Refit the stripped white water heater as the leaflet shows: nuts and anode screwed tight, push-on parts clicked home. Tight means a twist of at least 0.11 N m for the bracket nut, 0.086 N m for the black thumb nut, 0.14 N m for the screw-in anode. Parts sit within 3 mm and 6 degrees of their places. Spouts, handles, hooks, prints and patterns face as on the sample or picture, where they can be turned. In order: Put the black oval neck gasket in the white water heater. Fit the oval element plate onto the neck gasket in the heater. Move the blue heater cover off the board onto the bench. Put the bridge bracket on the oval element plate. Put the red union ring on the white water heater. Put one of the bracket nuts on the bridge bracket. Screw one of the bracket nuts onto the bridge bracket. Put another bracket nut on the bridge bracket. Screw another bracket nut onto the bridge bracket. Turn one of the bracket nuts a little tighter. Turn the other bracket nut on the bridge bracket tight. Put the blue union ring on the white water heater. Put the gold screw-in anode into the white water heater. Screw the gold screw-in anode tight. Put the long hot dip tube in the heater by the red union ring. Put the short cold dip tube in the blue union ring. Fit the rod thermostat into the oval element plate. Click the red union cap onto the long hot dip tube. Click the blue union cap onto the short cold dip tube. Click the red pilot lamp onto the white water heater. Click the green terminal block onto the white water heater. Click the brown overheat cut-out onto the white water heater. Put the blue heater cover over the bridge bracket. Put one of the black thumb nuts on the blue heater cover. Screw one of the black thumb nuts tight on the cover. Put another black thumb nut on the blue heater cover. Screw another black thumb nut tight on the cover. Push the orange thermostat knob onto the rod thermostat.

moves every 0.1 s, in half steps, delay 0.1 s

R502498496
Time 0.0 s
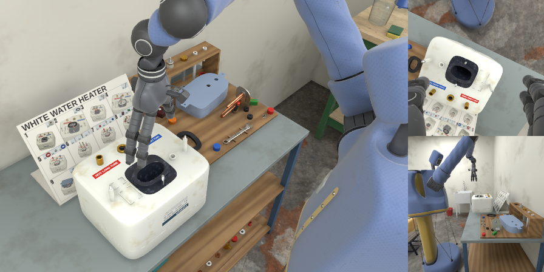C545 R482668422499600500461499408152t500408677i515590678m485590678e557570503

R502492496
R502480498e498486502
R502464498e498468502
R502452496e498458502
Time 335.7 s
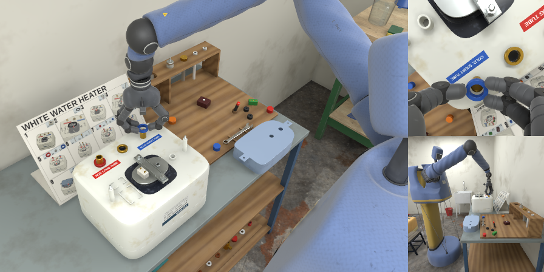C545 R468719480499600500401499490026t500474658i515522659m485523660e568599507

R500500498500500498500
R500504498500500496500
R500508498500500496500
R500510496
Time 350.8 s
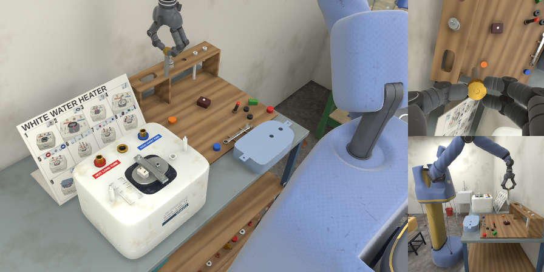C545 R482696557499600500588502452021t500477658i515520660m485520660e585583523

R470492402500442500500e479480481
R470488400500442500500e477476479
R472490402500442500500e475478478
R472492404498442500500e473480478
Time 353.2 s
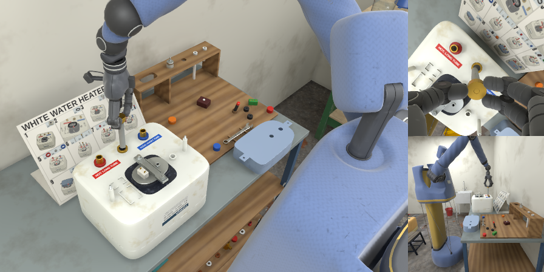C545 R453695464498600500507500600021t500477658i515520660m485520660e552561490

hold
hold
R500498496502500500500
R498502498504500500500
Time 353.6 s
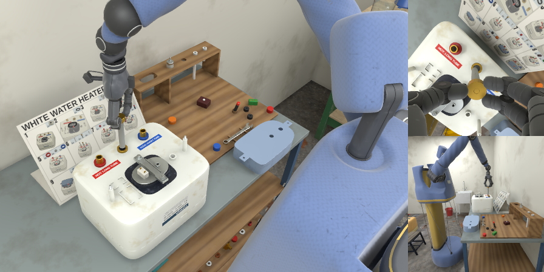C545 R453695464498600500507500600021t500477658i515520660m485520660e552561490

R496504498506500498500
R496506498506500498500
R496506498
R500506498t500508497i500490494m500490494
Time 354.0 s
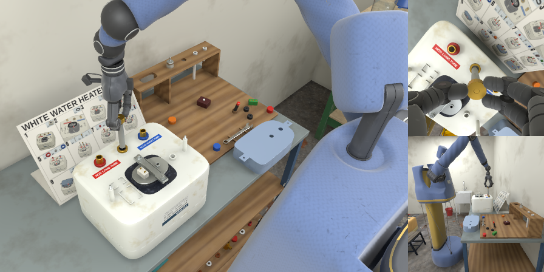C545 R452696464499600503507497600021t500477658i515520660m485520660e549561488

R500506498
R500506496
R500508496
R500508496
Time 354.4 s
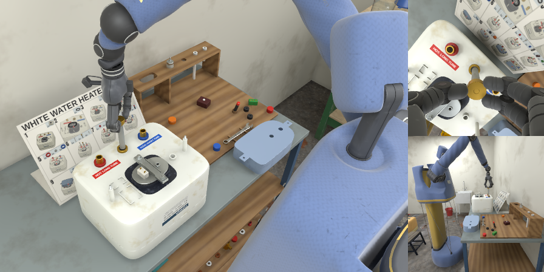C545 R452698465499600503507497600021t500476659i515520660m485520660e548562488

R500506496
hold
hold
hold
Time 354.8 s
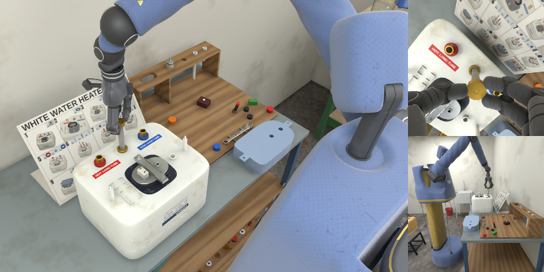C545 R452700465499600504507497600021t500476659i515520660m485520660e548563489

R500512496
R500528498
R500546498
R498554498
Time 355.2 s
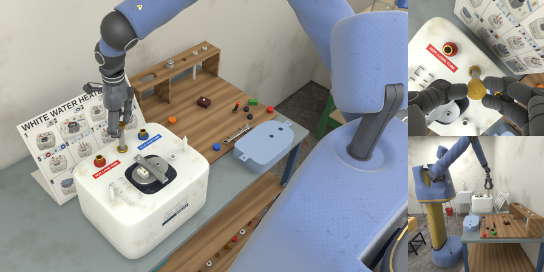C545 R452706465499600504507497600021t500476659i515520660m485520660e545566491

R500560496
R500558496
R502552496e476532508
R500540496
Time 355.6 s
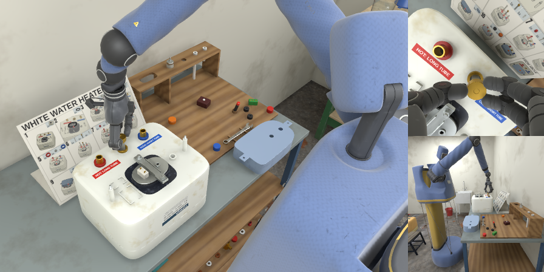C545 R452718465500600503507497600021t500476659i515520660m485520660e541572493

R500522496
hold
hold
hold
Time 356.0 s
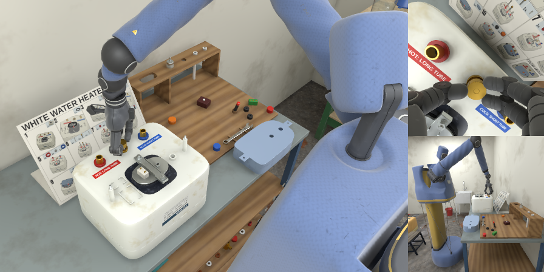C545 R452723465500600504507497600021t500476659i515520660m485520660e539575493

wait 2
R500502496
R500506496
R500508496502500500500
R500506496
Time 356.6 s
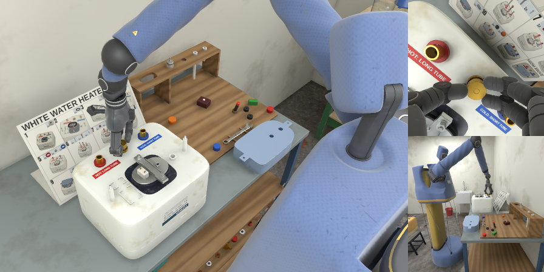C545 R452724465499600504507497600021t500476659i515520660m485520660e538576493

R500496496500500500500
hold
hold
hold
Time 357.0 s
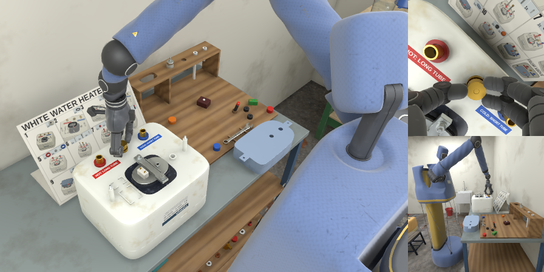C545 R452724465499600504507496600021t500476658i515520660m485520660e538576493

hold
hold
R500498496500542502500
R498498496500584504500
R500498496500600504500
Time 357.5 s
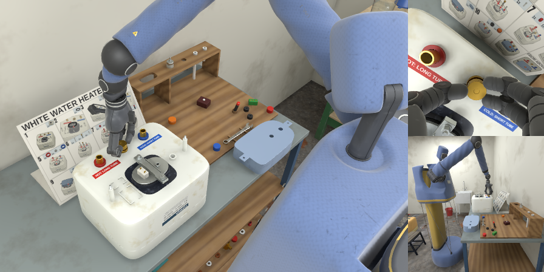C545 R452724465499600504536497593021t500476658i515520660m485520660e539579497

R500498496500602504500e500536526
R498498494500602504500
R498498494500600504500
R498498494500600504500
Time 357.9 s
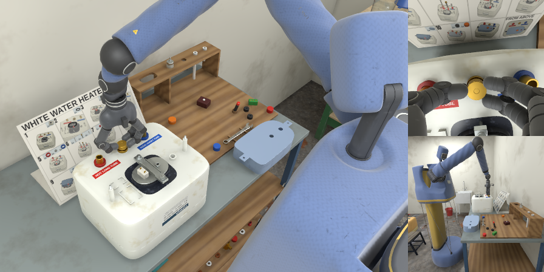C545 R452724465499600504590499543021t500476659i515520660m485520660e540587503

R498498494500600504500e499536522
R498498494500600504500
R498498494500600504500
R496498494500602504500e499538520
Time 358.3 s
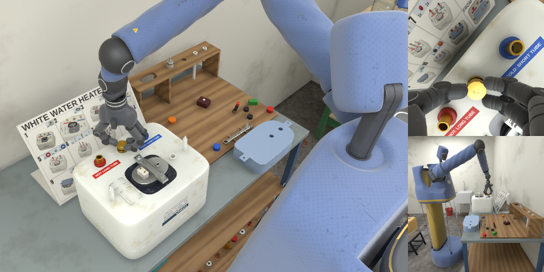C545 R452724465499600504598501479022t500476659i515520660m485520660e540592506

R496498494500602504500
R495498492500600504500
R494498494500600504500e497532514
R494498494502598504500
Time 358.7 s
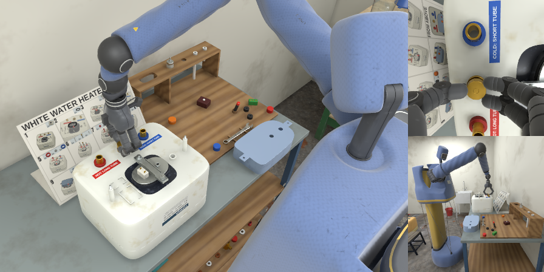C545 R452724465500600503557503418022t500476659i515520660m485520659e540600511

R494498494502596504500
R494498494500596506500
R494498496500598506500e501530514
R494498496500596504500
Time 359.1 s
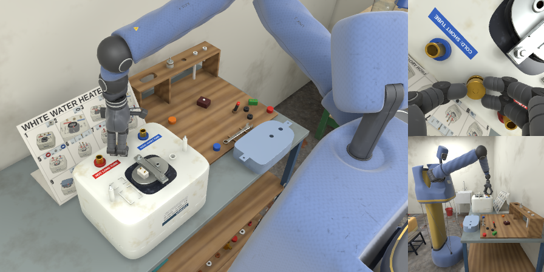C545 R452724465499600504478503402022t500475659i515519659m485519659e541607514

R494498496500596504500
R494498498500596504500e499528508
R496498498500598504500
R496498498500598504500
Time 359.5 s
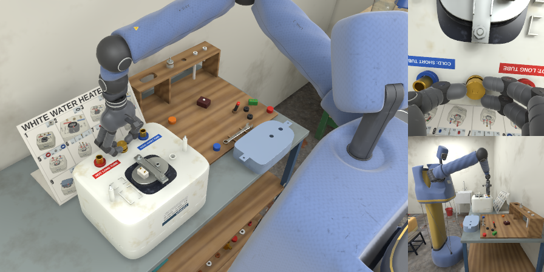C545 R452724465499600504425502434022t500475659i515519659m485519659e541611516

R496498498500594504500e498496498
R496498498500590504500e497480492
R498496498500590504500
R498496498500592504500e501522508
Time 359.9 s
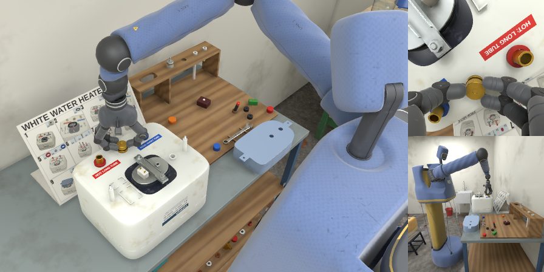C545 R452724465499600504400499498022t500474659i515518659m485519659e540612516

R498498498500594504500t500511496i500492496m500492496
R498496496500572502500e500512504
R498492496500534502500e502490498
Re502484496
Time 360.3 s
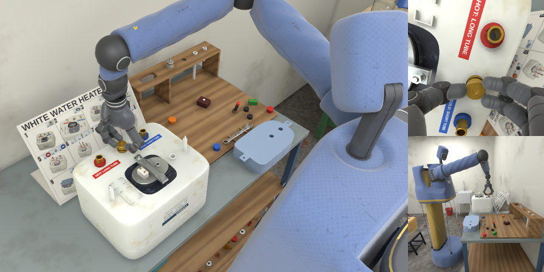C545 R452724465499600504415497553021t500475659i515519660m485519660e540615517

hold
hold
R500498498500500500500
hold
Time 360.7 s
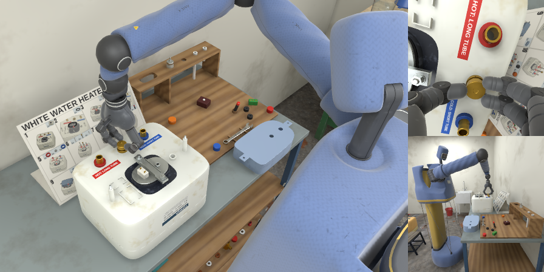C545 R452724465499600504416497554021t500475659i515519660m485519660e541613517

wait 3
Rt500506498i500495498m500495498
Rt500501500i500499500m500499500
Rt500499500i500501500m500501500
Rt500497500i500503500m500503500
Rt500496500i500504500m500504500
Rt500494500i500508500m500508500
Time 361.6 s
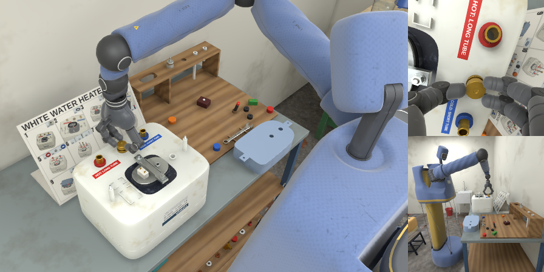C545 R452724465499600504416497554024t500473660i515520660m485520660e541613517

Rt500496499i500507500
Rt500499499m500505500
Rt500501499
hold
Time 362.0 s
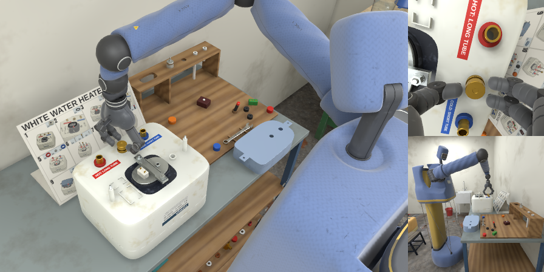C545 R452724465499600504416497554037t500469659i515528660m485528660e541613517

R500498496500482500500t500501500
R500498496500446498500
R500498496502418496500e497482492
R500498496502408496500
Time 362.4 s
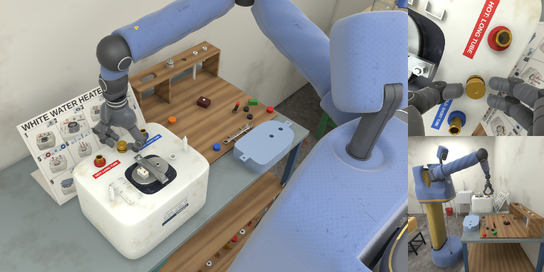C545 R452724465499600504402498521036t500470659i515528660m485528660e541611516

R500498496500404496500e499476490
R502500496500402496500
R500498498500402496500
R500500498500402496500e497476488
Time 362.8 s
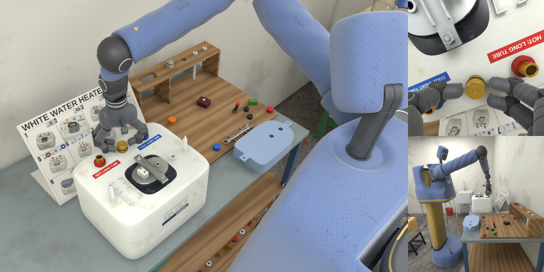C545 R452724465499600504409501459036t500470659i515528660m485528660e541607514

R498498498502400496500
R498496498502400496500
R500498498500402496500e499474486
R498498498500402496500
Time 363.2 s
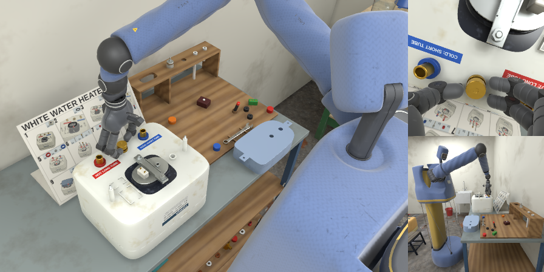C545 R452725465499600504461504408036t500470659i515528660m485528660e540601511

R498496498500402496500
R498496496502402496500e495472482
R500498496502402496500
R500498496500400496500e497470478
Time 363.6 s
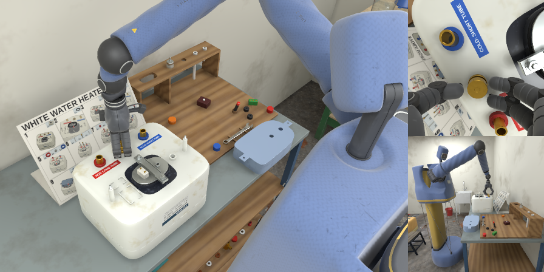C545 R451724465499600504533504406036t500470659i515528660m485528660e540594507

R498498496500400496500
R498498496500402496500e494470476
R500498496500402496500
R500498496500402496500
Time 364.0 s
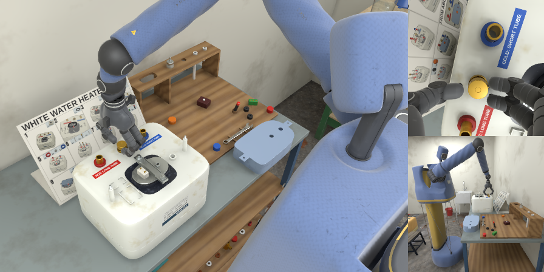C545 R451725465500600504588502453036t500470659i515528660m485528660e539587502

R500496496500402498500e494470474
R500498496500400498500
R500496496502398496500
R502498496502398496500e490470465
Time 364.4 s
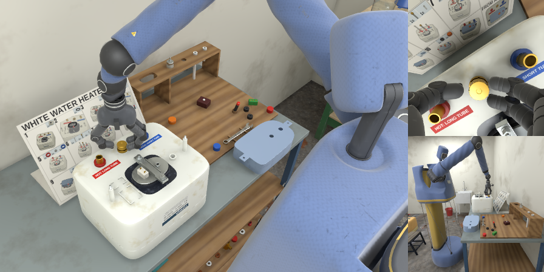C545 R451725464499600504597500526036t500470659i515528660m485528660e538579496

R500498494500398496500
R502498496500398496500
R504498498500396496500e492470464
R502498498500396496500
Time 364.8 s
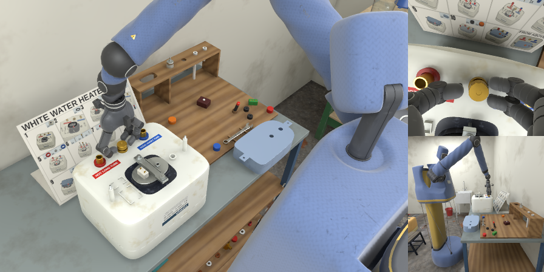C545 R451725464499600504551497586036t500470659i515528660m485528660e536572488

R502496496500398496500
R502498496500398496500
R502498498502396496500e487474455
R502498498502396496500
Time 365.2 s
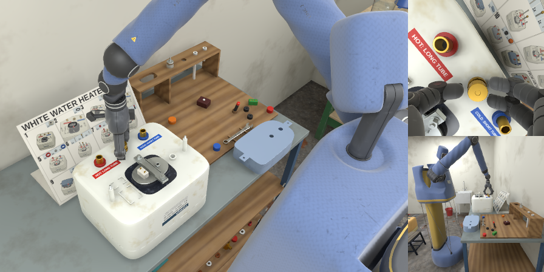C545 R452725464499600504476496597036t500470659i515528660m485528660e535565480

R502496498500414496500t500505500i500495500m500495500
R500496498500446498500
R500498500500474500500t500505500i500495500m500495500
R502498498500490500500t500503500i500495500m500495500
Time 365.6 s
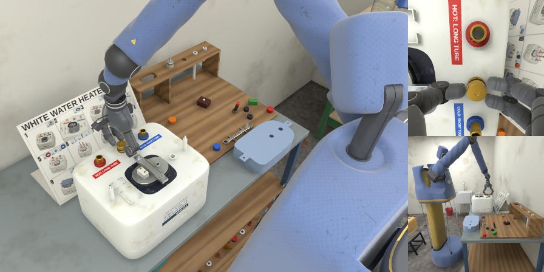C545 R452724464499600504429496570027t500474659i515524660m485524660e533560471

Rt500498500i500495500m500495500
R500498496i500495500m500499500
Ri500495500m500500499
R500498496500524500500t500502499i500500499m500498499e496508506
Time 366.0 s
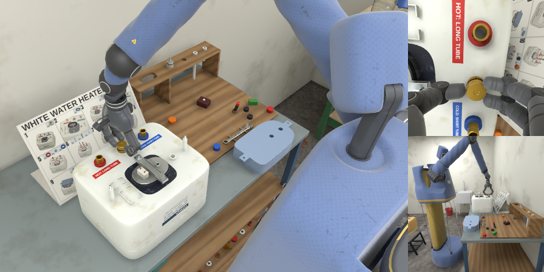C545 R452724464499600504428496569025t500473659i515519660m485522661e533560471

R500498496500564502500t500505498i500499498m500496498
R500498496500592504500t500507498i500497498m500494498
R500500496500602504500t500506498m500493498
R500498496500602504500i500495498e505534546
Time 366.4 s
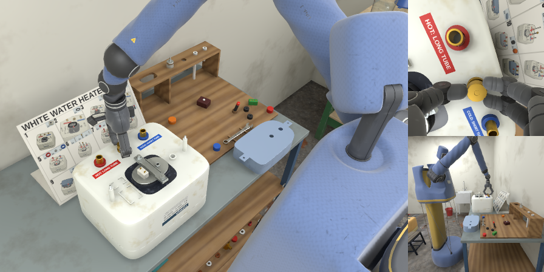C545 R451724464499600504470496595022t500476658i515519659m485522660e534563476

R500498496500602504500
R500498494500604504500m500493497e505536542
R500498494500604506500
R498500494500602506500
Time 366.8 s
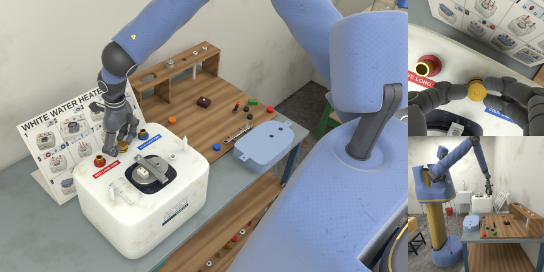C545 R451724465499600504545497589022t500477658i515519660m485522661e536569485

R498498494500602504500e502540538
R498498494500602504500
R497498492500604504500e502538534
R497498492500604506500e502538534
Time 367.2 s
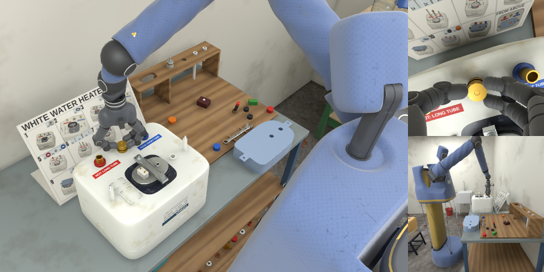C545 R451724465500600504594499533022t500477658i515519660m485522660e538577494

R495498492500602506500e502540532
R496500494500602504500e500542530
R496500494500602504500
R496500494500600504500
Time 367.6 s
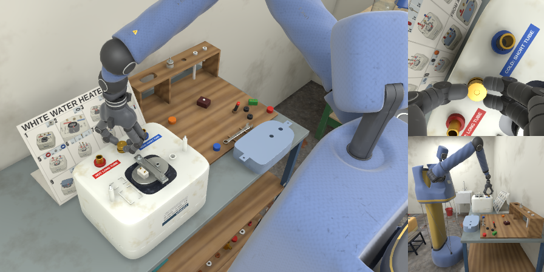C545 R452724465500600504591502458022t500477658i515519660m485522660e539584500

R494498494500600506500e502536524
R494498494502600504500
R494498494502598504500
R494498494500598504500e501536520
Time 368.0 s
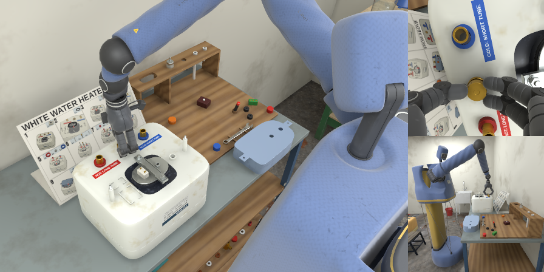C545 R452725465500600504539504408022t500476658i515519660m485522660e540592506

R494498496500598506500
R494498496500600504500
R494498496500600504500e497534516
R494498498502598504500
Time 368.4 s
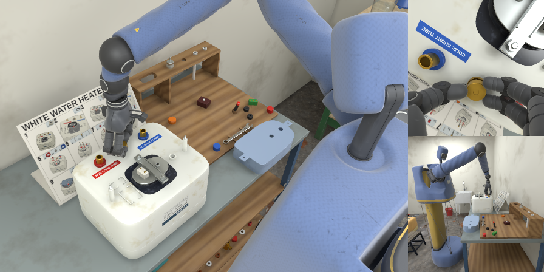C545 R452725465499600503458503409022t500476658i515519659m485521660e541601511

R494498498502598504500
R496498498500598504500e501532514
R496498498500600504500
R498498498500600504500e499528510
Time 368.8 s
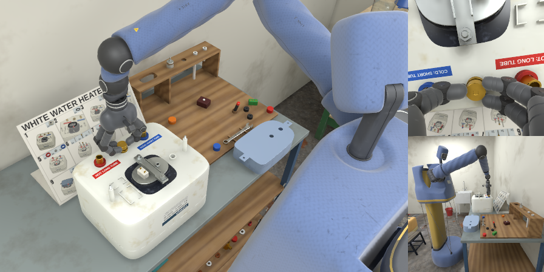C545 R452725464499600504412501452022t500475658i515518659m485521660e541605514

R498498498500598504500
R498498498500598504500
R498498498500594504500t500504499i500497499m500496499e499524508
R500498498500572504500t500501500i500499500m500499500e500496498
